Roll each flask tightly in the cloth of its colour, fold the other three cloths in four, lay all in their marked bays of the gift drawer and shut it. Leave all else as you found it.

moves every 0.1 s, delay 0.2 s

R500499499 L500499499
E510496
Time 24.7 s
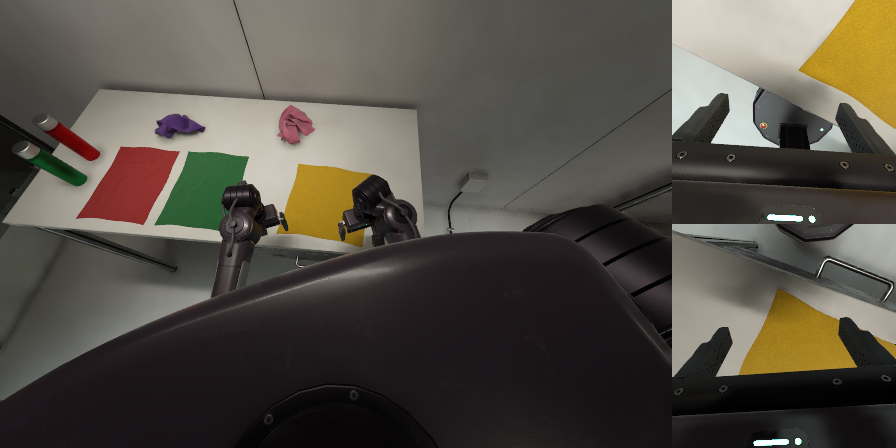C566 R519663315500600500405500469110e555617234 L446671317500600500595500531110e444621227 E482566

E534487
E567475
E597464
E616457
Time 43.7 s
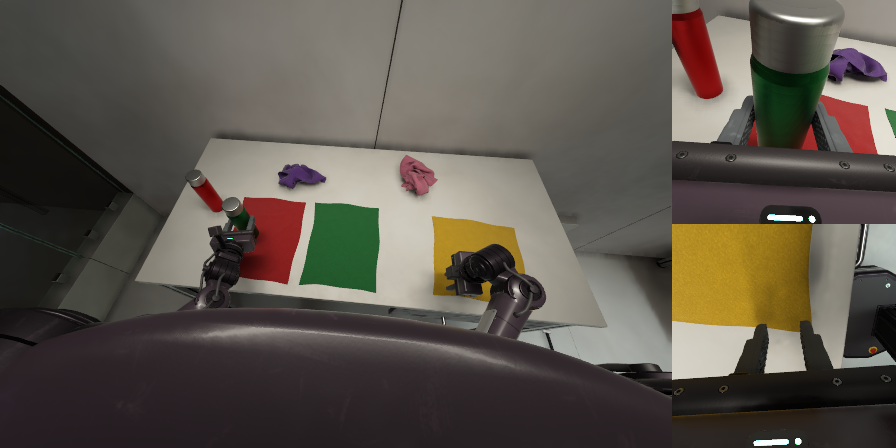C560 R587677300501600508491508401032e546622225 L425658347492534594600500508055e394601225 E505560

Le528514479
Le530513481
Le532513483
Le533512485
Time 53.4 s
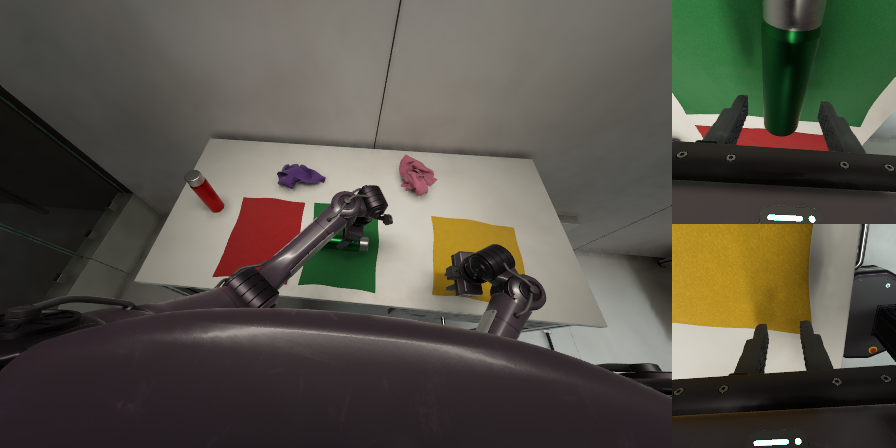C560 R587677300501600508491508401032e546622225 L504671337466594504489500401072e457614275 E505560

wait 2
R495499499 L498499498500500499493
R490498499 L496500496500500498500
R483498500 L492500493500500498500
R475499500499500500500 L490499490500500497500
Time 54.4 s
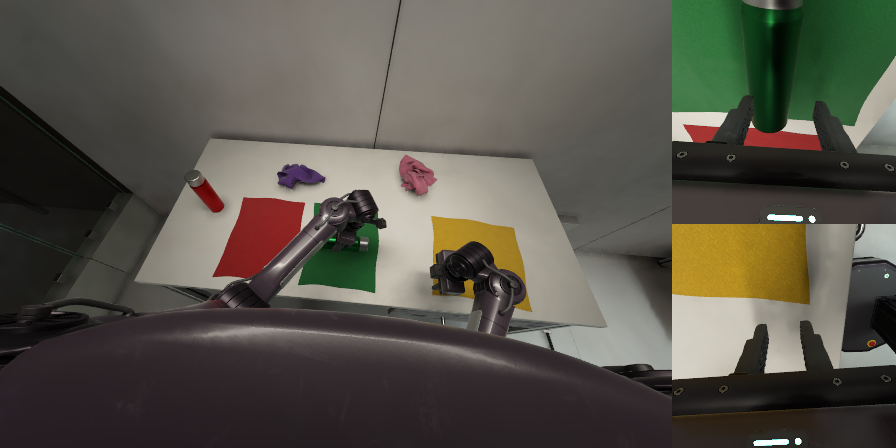C560 R571676301501600506491507401032e547621219 L499671331473596504489501401058e451619266 E505560

R457499501498500501500 L485501483499499494493
R457500502498500501500 L485501483499500494493
R457500501 L486501483500500494493
R457499501498500500500 L487502483500499494493
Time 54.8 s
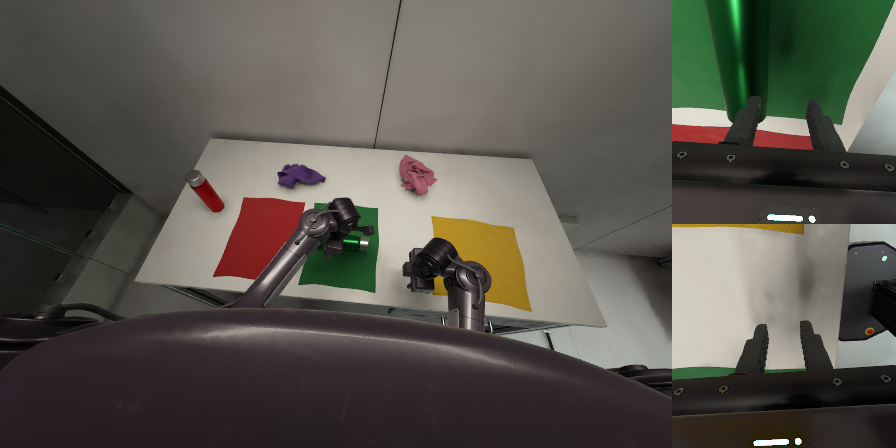C560 R552676302501600503491503400032e550621217 L492671324482598502489500401044e447622254 E505560

R457500500498500501500 L488503483499499494493
R458501501498500501500 L488504483499500494495
R462505501 L487511480499500494500
R468511501 L485518478499500494500
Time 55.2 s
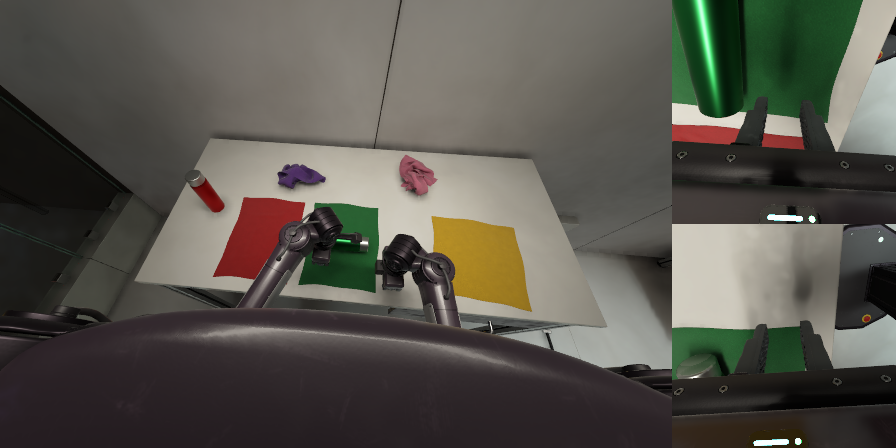C560 R534677303500600500491500400032e552622220 L487673317492600502490501401032e444623242 E505560

R476514500 L488521481500499495500
R484513500 L493520485500499497500
R490510500 L495515491500500498500
R495506499 L498509495
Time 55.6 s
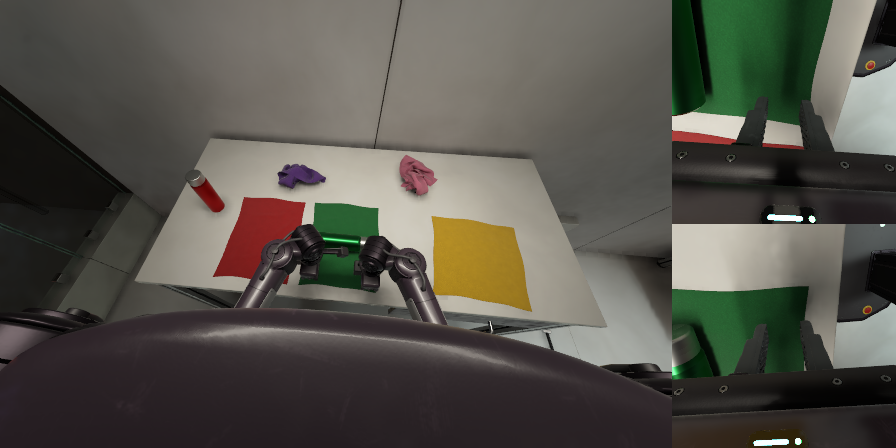C560 R523682304501600500491500400032e558623226 L482682309499600501491501400032e439622232 E505560

R498502499 L499504497
R499500499
hold
hold
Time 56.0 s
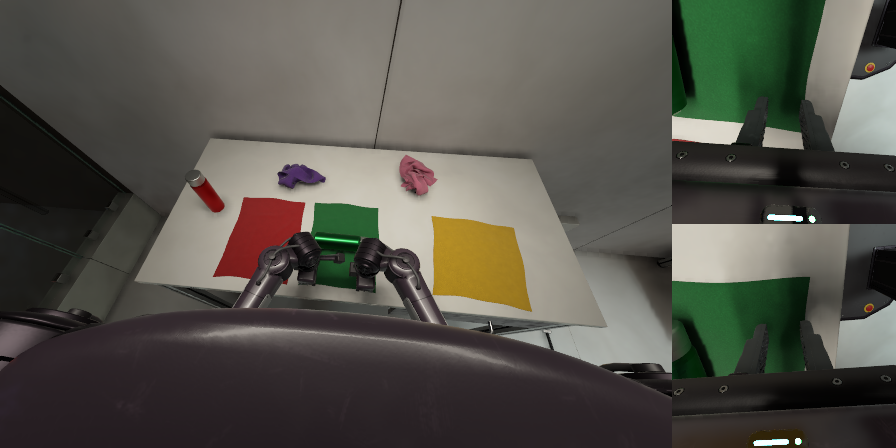C560 R521684303500600500491500400032e559623227 L481684308500600501491501400032e438622231 E505560

L500499499
hold
L502499499
R500500499
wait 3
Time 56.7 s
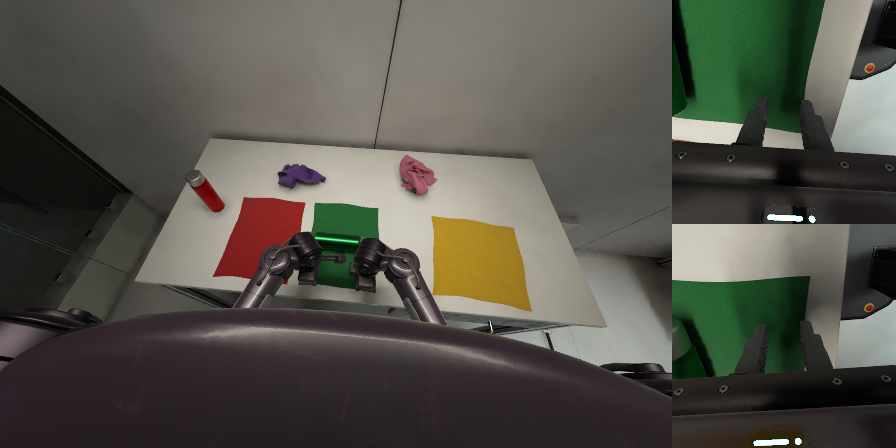C560 R521684303500600500491500400032e559623227 L482684308500600501491501400032e438622232 E505560

R500501500 L500502499
R500504500 L500504499
R500506499 L499506500499500500500
R501507499 L499507500
R501506499 L500506499
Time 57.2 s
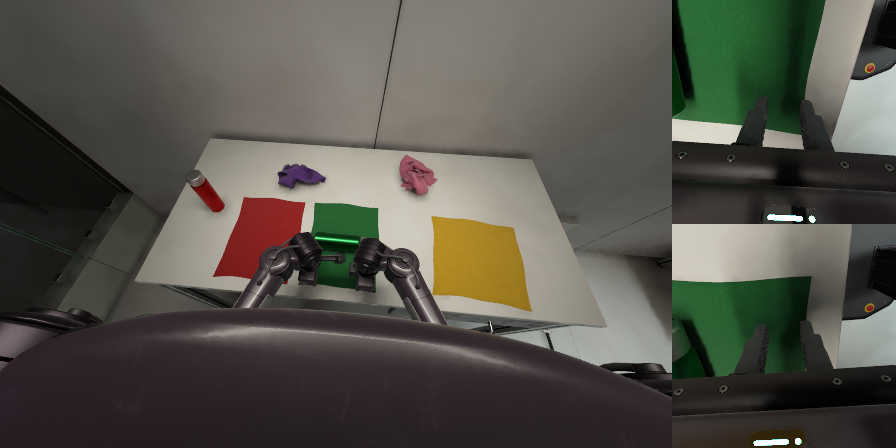C560 R521685304500600500491500400032e561623228 L482685308500600501491501400032e437622232 E505560

R500504499 L500504499
R500502499 L500502499
hold
hold
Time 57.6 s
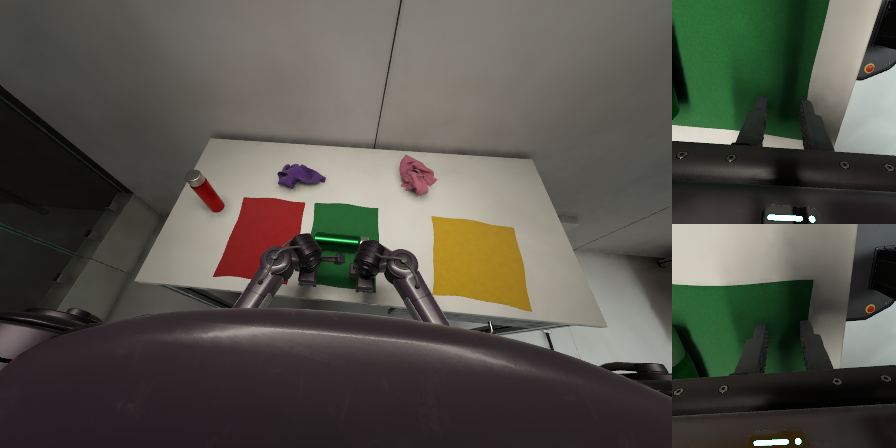C560 R521688304500600500491500400032e562623229 L481688308500600500491500400032e437622233 E505560

L500499499
hold
R500500499 L500501499
R500501499 L500502499
R500501499 L500502499
R500501499 L500503499
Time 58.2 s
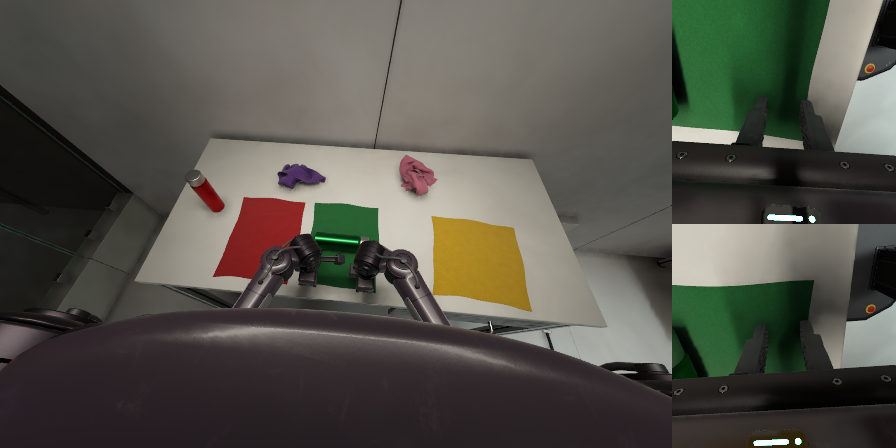C560 R521688304500600500491500400032e563623229 L481689308500600500491500400032e436622233 E505560

R500501499 L500503499
R500502499 L500504499
R500502500 L500503499
R500503499
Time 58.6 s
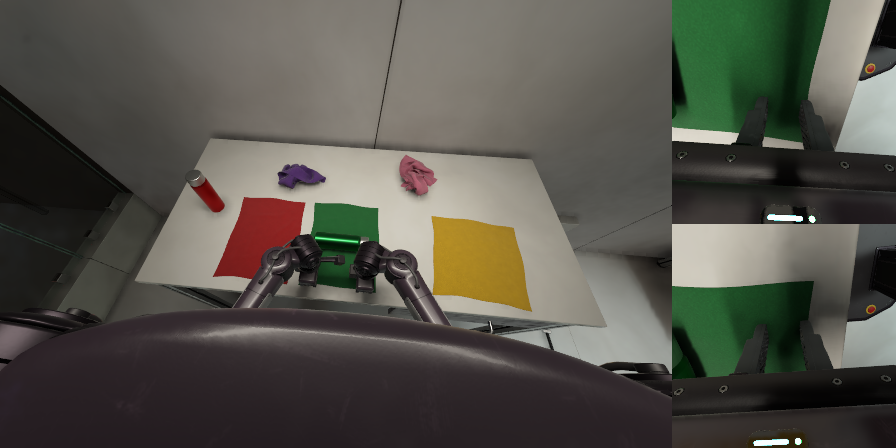C560 R521689304500600500491500400032e563623230 L481689309500600500491500400032e436622234 E505560

hold
hold
hold
R500502500500500500496 L500502500500500500496
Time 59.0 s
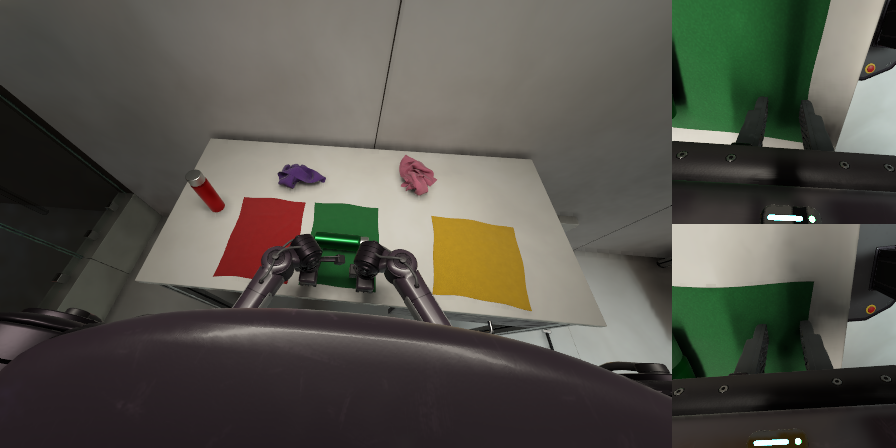C560 R521689304500600500491500400032e563623230 L481689309500600500491500400032e436622234 E505560

R500502501 L500502501
R500502502 L500502502
R501502503500500500496 L500502503
R501502503500500500496 L500503503
